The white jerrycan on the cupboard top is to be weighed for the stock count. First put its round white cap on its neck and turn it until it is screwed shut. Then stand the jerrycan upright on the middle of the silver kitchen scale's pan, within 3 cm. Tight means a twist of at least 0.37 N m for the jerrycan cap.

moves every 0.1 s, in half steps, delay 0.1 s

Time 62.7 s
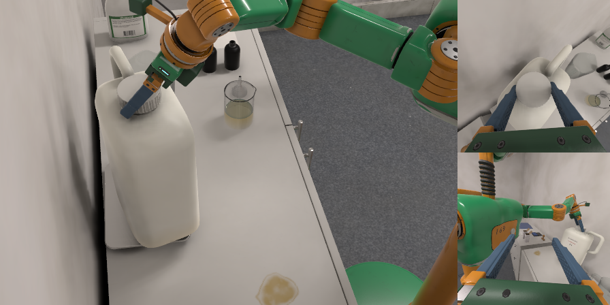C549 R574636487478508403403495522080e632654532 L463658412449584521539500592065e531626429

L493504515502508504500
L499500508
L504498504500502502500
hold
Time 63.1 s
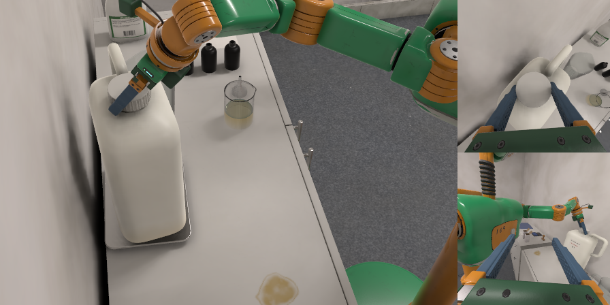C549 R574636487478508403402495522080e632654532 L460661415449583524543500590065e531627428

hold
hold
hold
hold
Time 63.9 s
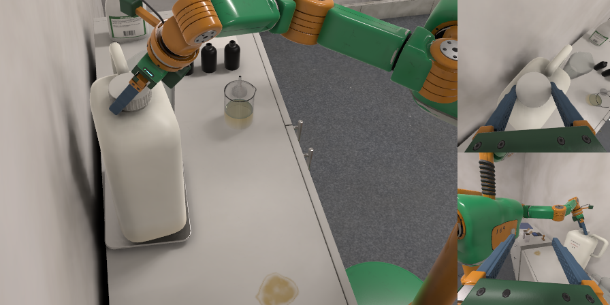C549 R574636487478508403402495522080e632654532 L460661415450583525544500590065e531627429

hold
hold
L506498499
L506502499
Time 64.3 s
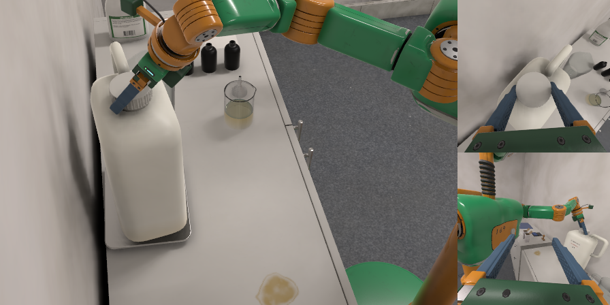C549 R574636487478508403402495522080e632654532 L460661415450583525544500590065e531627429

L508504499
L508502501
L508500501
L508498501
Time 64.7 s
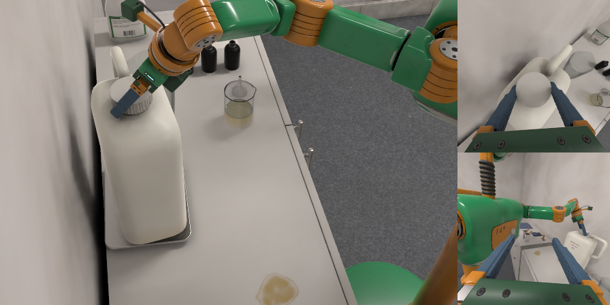C549 R574636487478508403402495522080e632654532 L460663415450583525544500590065e531629429

hold
hold
hold
L506496499
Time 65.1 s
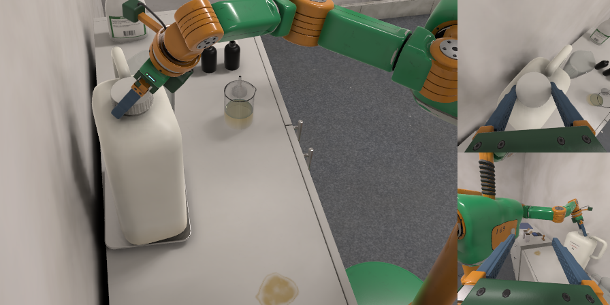C549 R574636487478508403402495522080e631654532 L460663415449583525544500590065e531629429

L506498499
hold
L504504500500500500510
L504504500500500500508
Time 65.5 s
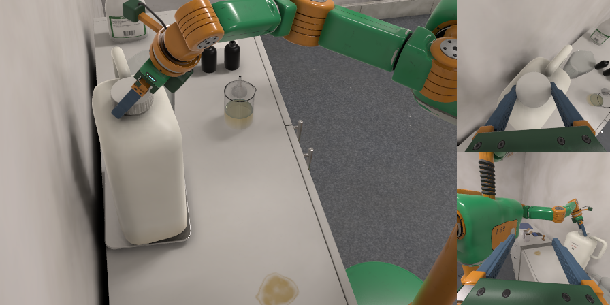C549 R574636487478507403402495522080e631654532 L461663415449583524544500590065e531629430

L504502498502500500508
L502498500
L502496500
L506492497
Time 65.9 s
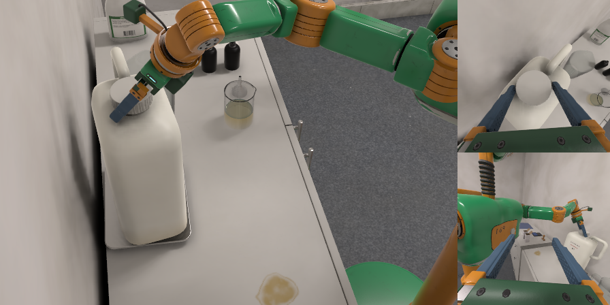C549 R575636487478507403402495522080e631654532 L461663415449583525544500590080e531629429

L512484495
L519472490
L527458487
L529448485
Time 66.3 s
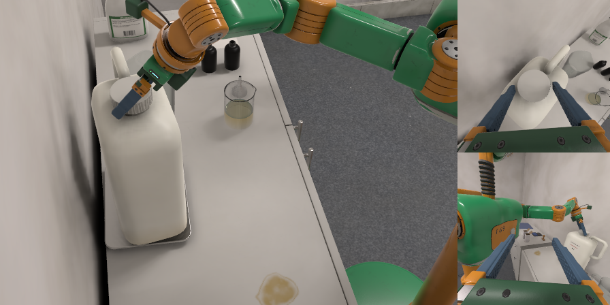C549 R575636487478507403402495522080e631654532 L463659414449582525544500590080e532626430

L529438485
L527434485498498500500e510450495
L525434486e516440494
L519448490e513452491
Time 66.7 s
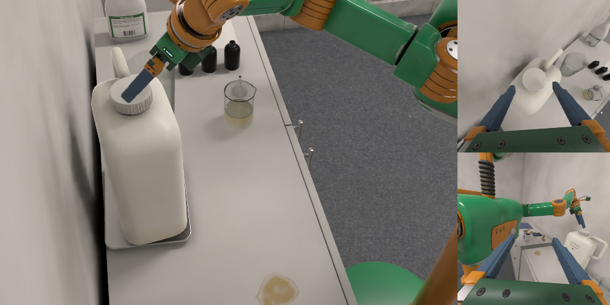C549 R575636487478507403402495522080e631654532 L469645411449582524543500590080e534615429

L513468493e509472493
L508486495
hold
hold
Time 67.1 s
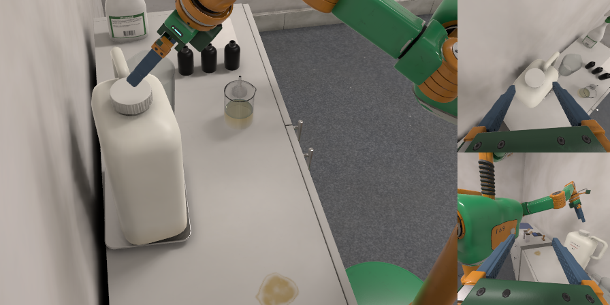C549 R575636487478507403402495522080e631654532 L471639410449583524543500590080e535611428

hold
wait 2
L502500498
L500500498
hold
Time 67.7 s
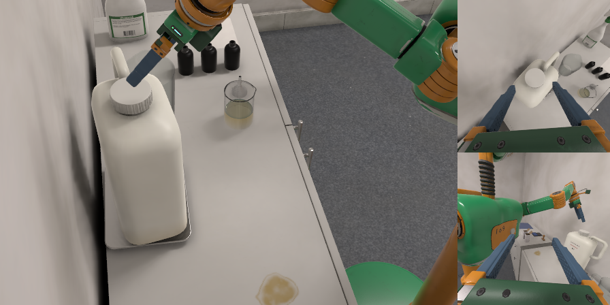C549 R575636487478507403402495522080e631654532 L471639410449583524543500590080e535611428

hold
hold
L498512502
L493526507
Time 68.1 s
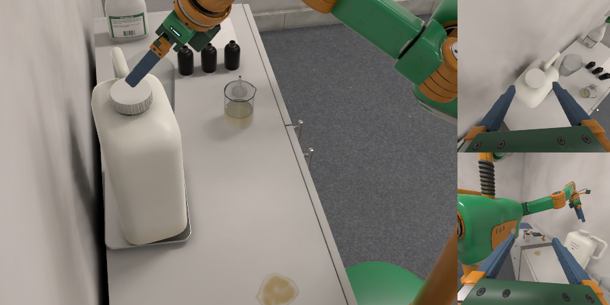C549 R575635487478507403402495522080e631654532 L470640410449583524543500590080e535612428

L485546512500502500500
L479564514
L475568516
L475564516
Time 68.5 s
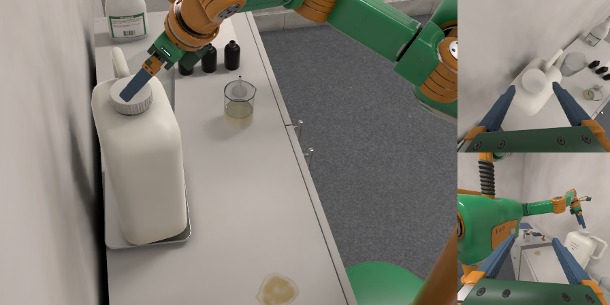C549 R575636487478507403402495522080e631654532 L465653413450583525544500590080e533619430

L477552514
L481540512
L487528507
L492516505
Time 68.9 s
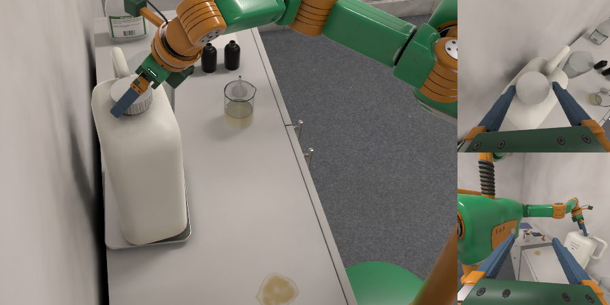C549 R575636487478507403402495522080e631654532 L461663416450583524544500590080e532625430

L498508502
hold
hold
L502498500502500500460
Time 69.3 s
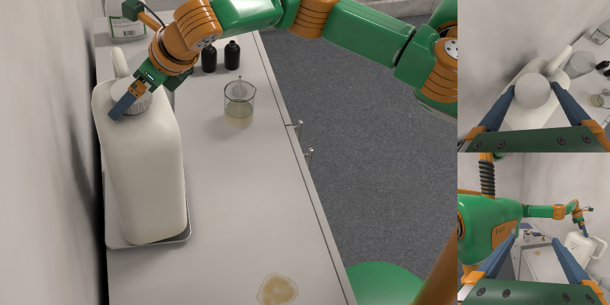C549 R575636487478507403402495522080e631654532 L460664416449583524544501590080e532625430

L502498500502500500460
L502500498500500500460
L504502502500500500490
L504502502500500500490
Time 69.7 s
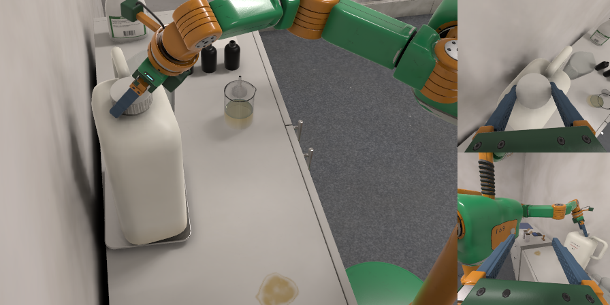C549 R575636487478507403402495522080e631654532 L460664416449582525543500590065e532625430

L504502502500500500490
hold
hold
hold
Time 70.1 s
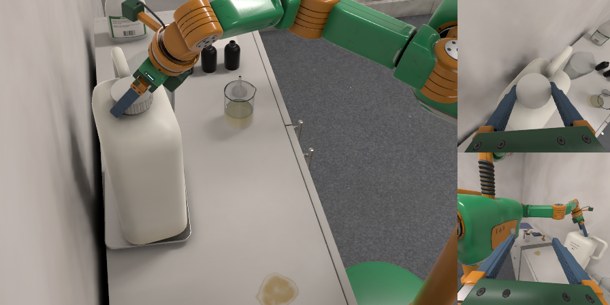C549 R575636487478507403402495522080e631654532 L460663416449582525543500590065e532625430

hold
L502498502
L502492502
L504488500
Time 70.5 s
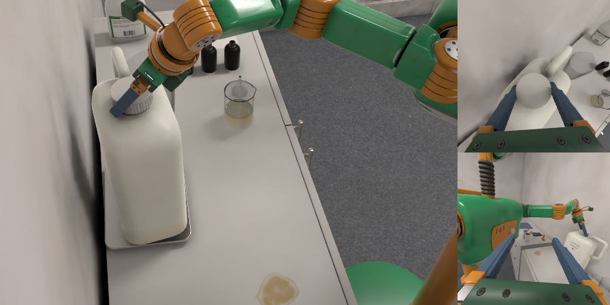C549 R574636487478508403402495522080e631654532 L460663416449583524543500590065e532625430

L508484495
L509482489
L511484485
L513492485
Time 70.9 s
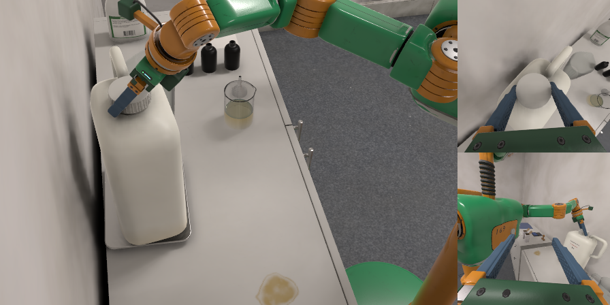C549 R574635487478508403402495522080e632654532 L460662414449583525544500590065e532624429

L511494487
L507498493
L506502499
L508502501
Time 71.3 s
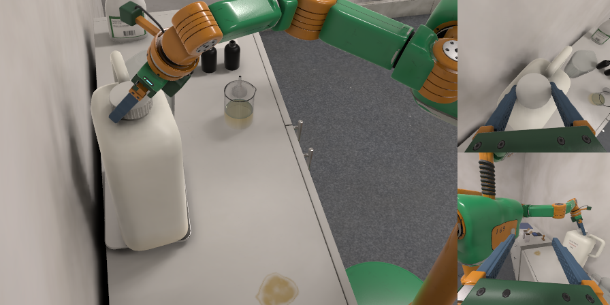C549 R574636487478508403402495522080e631654532 L460663412449583524543500590065e531624429

L508498501
hold
hold
L506498501
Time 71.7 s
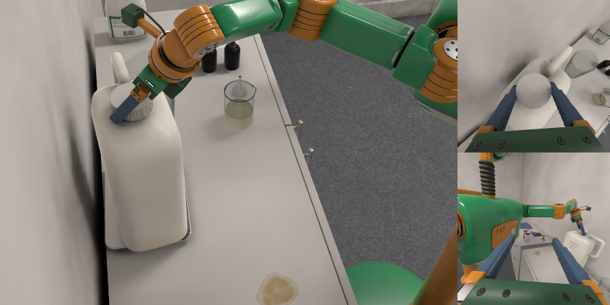C549 R574635487478508403402495522080e631654532 L460663412449582524543500590065e531625429

hold
hold
hold
L504506502500502500510
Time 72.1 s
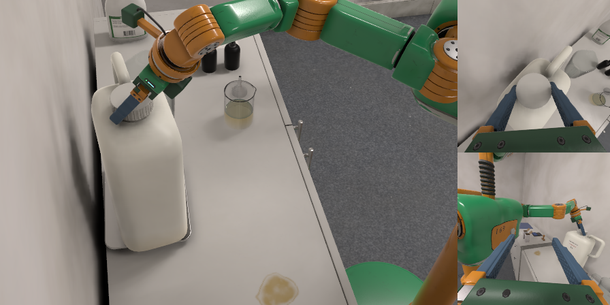C549 R574636487478508403402495522080e631654532 L460663412449582524543500590065e531625429

L504504502500502500508
L504502500500500500508
L502500500
L502498500
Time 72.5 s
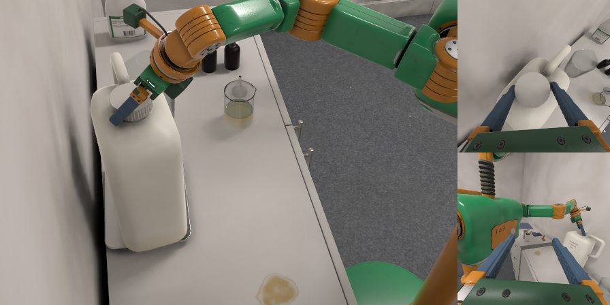C549 R575636487478507403402495522080e631654532 L461664413449582525544500590079e531625429

L506492497
L512484495
L521470490
L527458485
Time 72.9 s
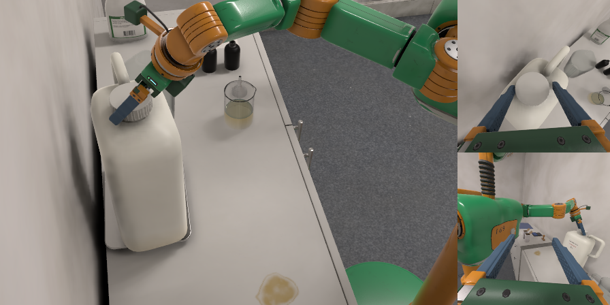C549 R575636487478507403402495522080e631654532 L463660412449582525544500590079e532623429

L529448485
L529440485
L527434485
L525434486
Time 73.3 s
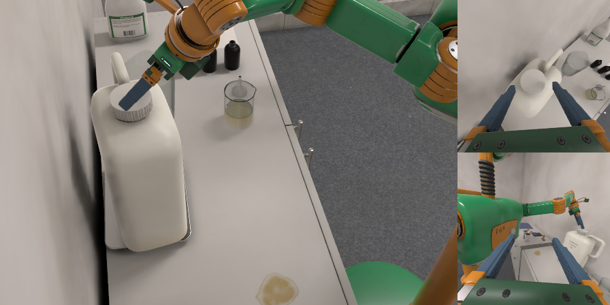C549 R575636487478507403402495522080e631654532 L468647409449582525544500590079e533616428

L519450490
L513468493498500500500
L508484495
hold
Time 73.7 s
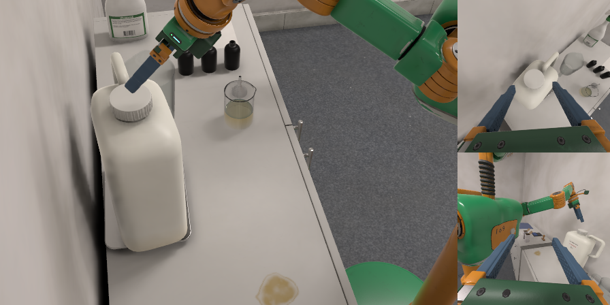C549 R575636487478507403402495522080e631654532 L471639408449582524544501590079e534611426

hold
hold
hold
hold
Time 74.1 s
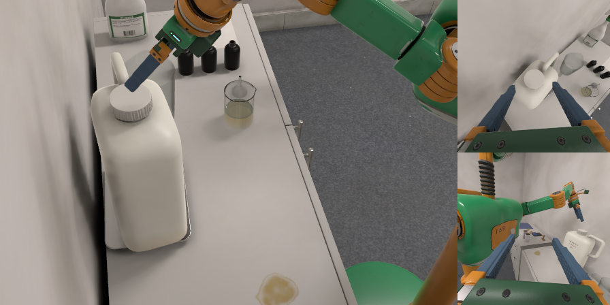C549 R575636487478507403402495522080e631654532 L471639408449582525544501590079e534611426

hold
hold
hold
hold
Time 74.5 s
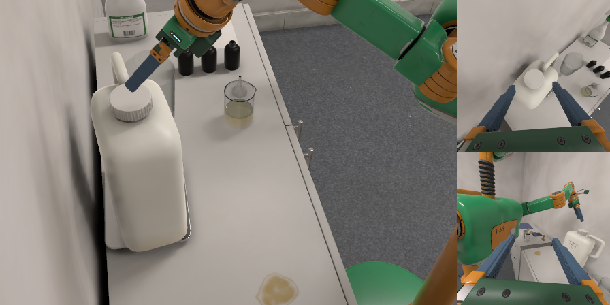C549 R575636487478507403402495522080e631654532 L471639408449582525544501590079e534611426

done
